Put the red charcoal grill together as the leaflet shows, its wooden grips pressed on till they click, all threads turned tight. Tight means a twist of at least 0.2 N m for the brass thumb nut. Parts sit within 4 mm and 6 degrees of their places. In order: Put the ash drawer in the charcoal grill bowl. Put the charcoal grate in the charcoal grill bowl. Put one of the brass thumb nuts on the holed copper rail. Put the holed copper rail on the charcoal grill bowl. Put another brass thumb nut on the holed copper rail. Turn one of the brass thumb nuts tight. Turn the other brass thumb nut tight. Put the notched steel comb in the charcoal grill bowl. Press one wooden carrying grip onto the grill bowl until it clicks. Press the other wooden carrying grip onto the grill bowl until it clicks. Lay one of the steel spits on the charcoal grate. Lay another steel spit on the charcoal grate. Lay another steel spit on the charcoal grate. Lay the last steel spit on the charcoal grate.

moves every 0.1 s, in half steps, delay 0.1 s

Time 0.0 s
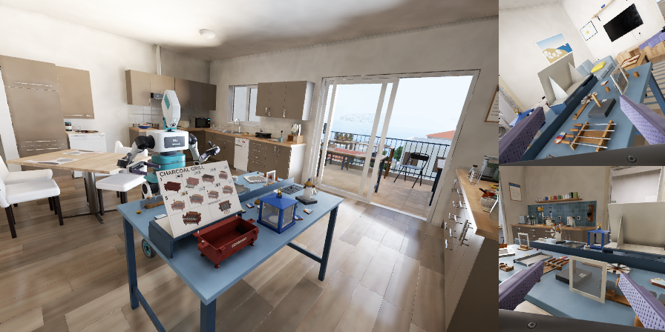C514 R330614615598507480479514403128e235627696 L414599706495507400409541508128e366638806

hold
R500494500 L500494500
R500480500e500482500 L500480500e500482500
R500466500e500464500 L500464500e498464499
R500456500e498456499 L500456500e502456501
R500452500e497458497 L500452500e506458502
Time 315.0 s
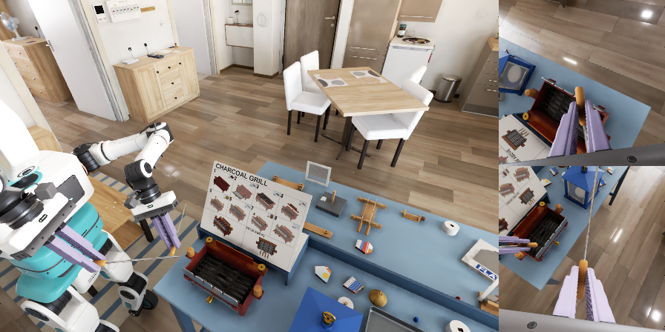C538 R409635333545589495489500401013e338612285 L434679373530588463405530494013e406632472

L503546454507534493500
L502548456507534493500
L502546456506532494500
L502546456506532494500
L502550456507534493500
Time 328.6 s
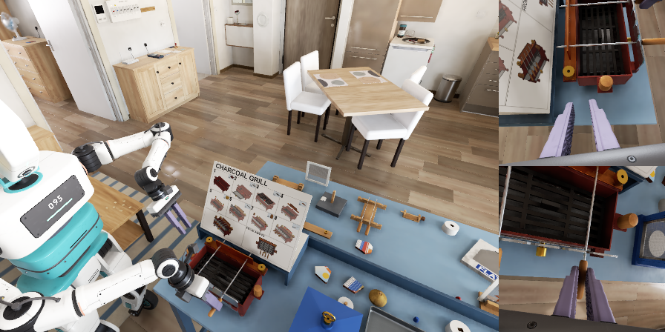C538 R467717347542591499579462452013e372650311 L430707415542589481459500409026e396647503

hold
R500500500500500500513
hold
hold
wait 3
R498498499
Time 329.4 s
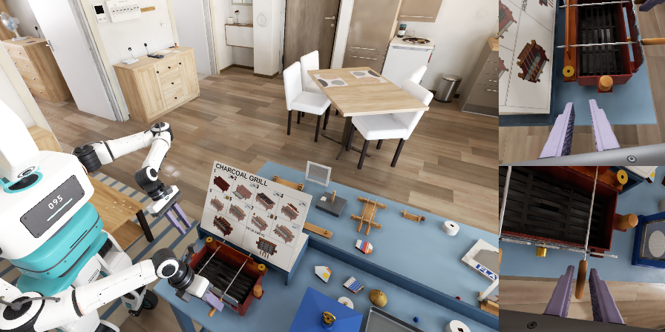C538 R467717347542591499579462452026e372650311 L430707415542589481459500409026e396647503

R493484500
R486468500
R486452500
R488444500
R496450500
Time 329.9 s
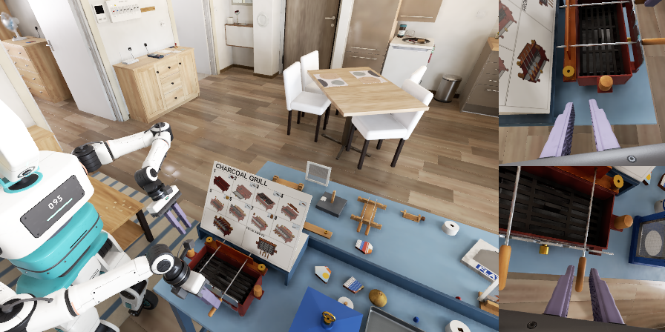C538 R464709347542591499579462452026e371645308 L430707415542589481459500409026e396647503

R497466501
R499482502
hold
hold
hold
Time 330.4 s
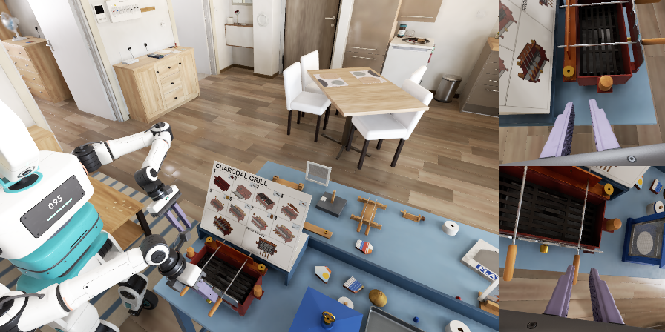C538 R463703347542591499579462452026e371643308 L430707415542589481459500409026e396647503

R484482495504508500500 L500476500
R468464491508518498500 L500450500
R452446486513528499500 L499428502502498501500
R442440487515532498500 L501412503
R440434486515534498500e464462456 L502406501500498500500e497454493
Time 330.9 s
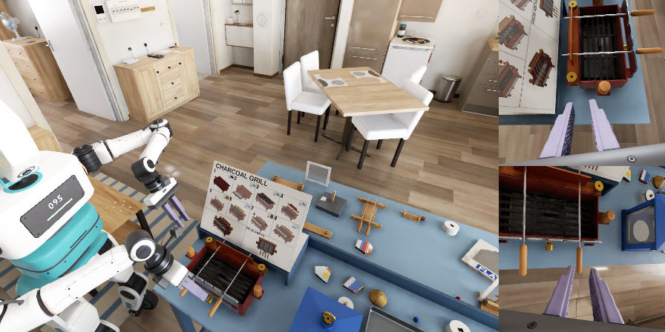C538 R454692344543590499568466435026e365638299 L430692416541589482459500409026e396641502

R439434484514534500500 L502406501e498454492
R439434484514534500500 L501406503500498500500e499456487
R439436484517534499500 L501406503
R439436484517534499500 L502408501500498500500
R439436484514534500500 L502414501
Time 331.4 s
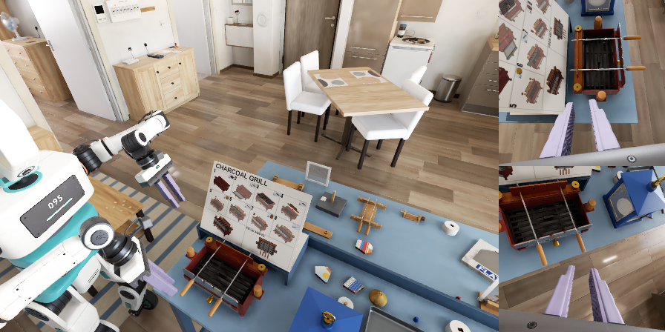C538 R438675340545589498545476414026e356630291 L430668416542589482461500408026e395631500

R440434486514534500500 L502432501502498501500
R440434486516534501500 L501452503
R439436484516534501500 L500476500
R439436484515534498500 L500494500
R440434486515534498500
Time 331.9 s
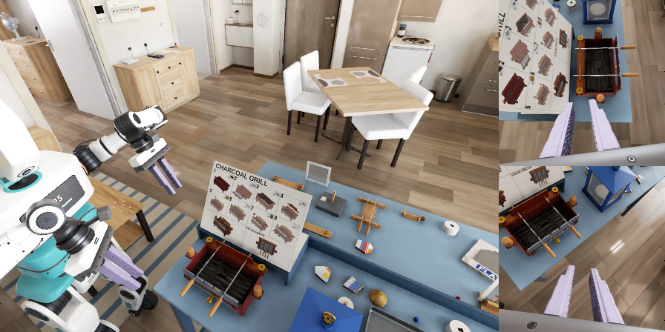C538 R421657336545589497514489402026e346623285 L430655416541589483461500408026e395624497

R443438485514532500500
R454452487512526500500
R468466491507518500500
R483482496503510502500
hold
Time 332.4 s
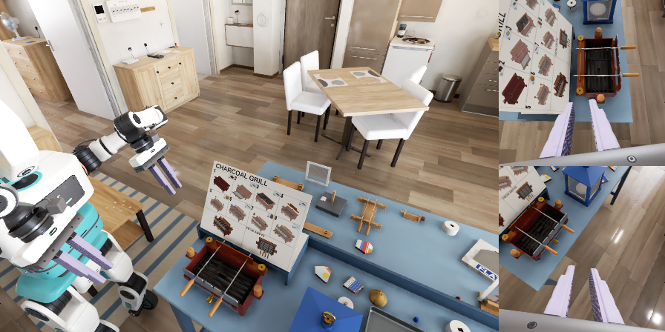C538 R409644333546589495490500401026e338618282 L430655416541589483462500408026e395624497

R502500501500500500500
hold
hold
B500500505
B500500513
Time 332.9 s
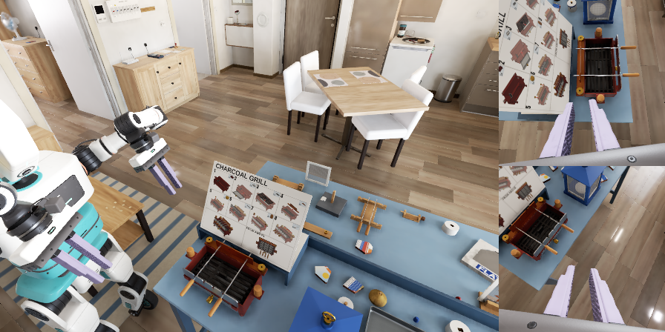C538 R409644333545589495489500401026e338618282 L430655417541589483462500408026e395624497

B499500522
B499500531
B499500540
L501500503 B499500547
R501500503 B498500554
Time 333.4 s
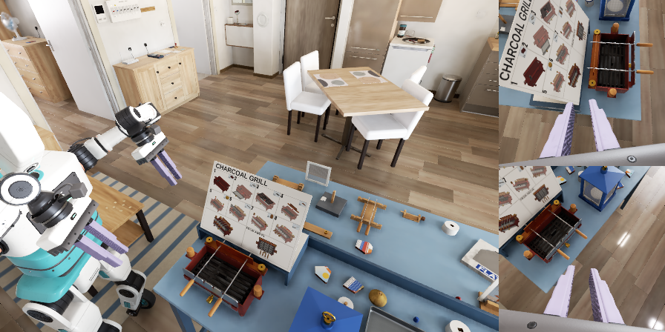C538 R417644348545589501503500400026e354618288 L427655434543589489474500403026e381624508

L499500502 B498500561
B498500566
R502500501 L499500502500498500500 B498500570
B498500574
B498500577
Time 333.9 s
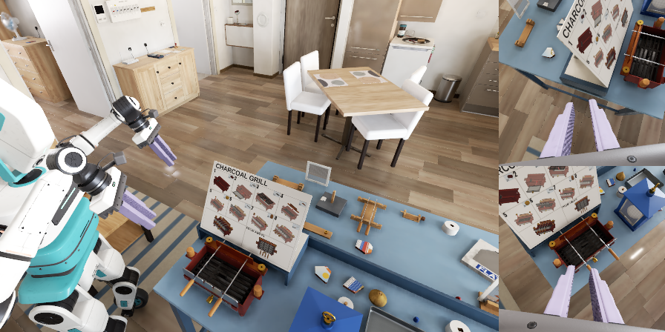C538 R426644376544589512526500403026e376617301 L416655461545589499498500400026e358624522

B497500579
B497499579
B498499578
B498500577
R500500500 B498500574
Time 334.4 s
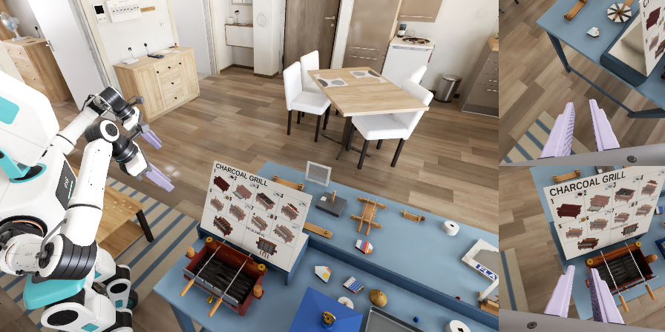C538 R427644418537589525556500417026e407617333 L389655495543589514531500405026e310624533

B498500570
B498500566
B498500560
B498500554
R501500498 B499500547
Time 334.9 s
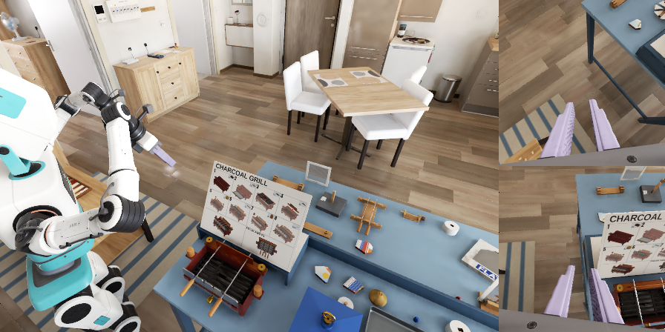C538 R419644448530589534575500433026e420617361 L363655513538589524554500416026e277624531

L501500498 B499500539
L503500499 B499500530
R501500498 B499500521
L501500498 B500500512
R501500498
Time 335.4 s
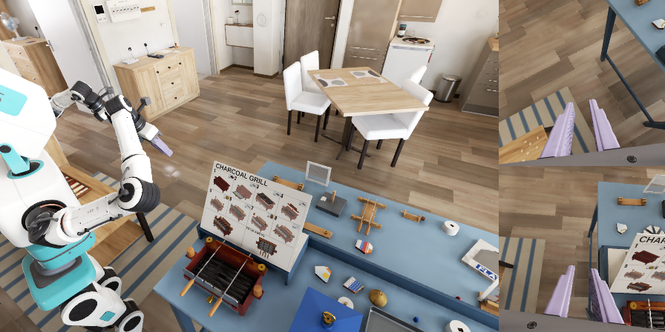C538 R414644459526589537581500441026e423617372 L351655519535589528562500422026e265624528

L503500499500502500500 B504500501
B509500502
L501500503500500500500 B514500505
L501502503 B519500507
B525500508
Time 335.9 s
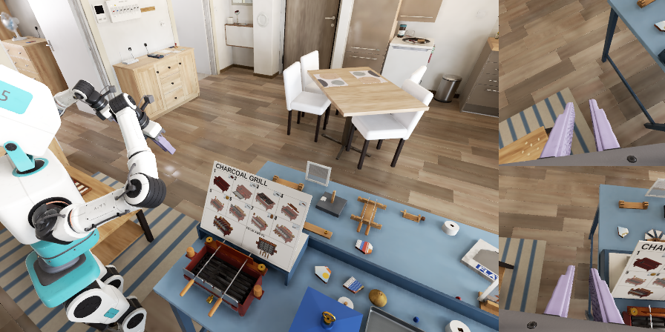C538 R416643464526589537582500443026e426618377 L353655523535589528563500422026e266624530

B530500509
B534500510
B539501512
B544501514
B548501515
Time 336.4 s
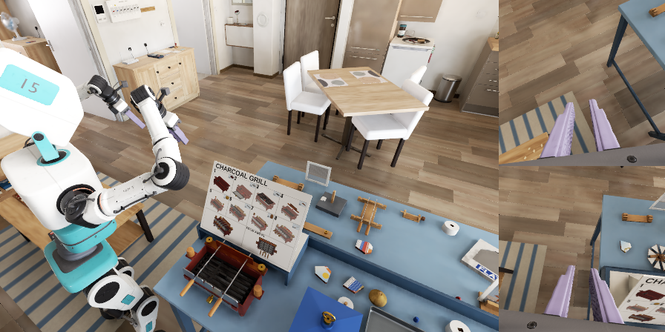C538 R428643485524589539584500446026e442618399 L362655541534589530566500425026e275624545

B551500516
B555501517
B558501518
B561501519
B564501520
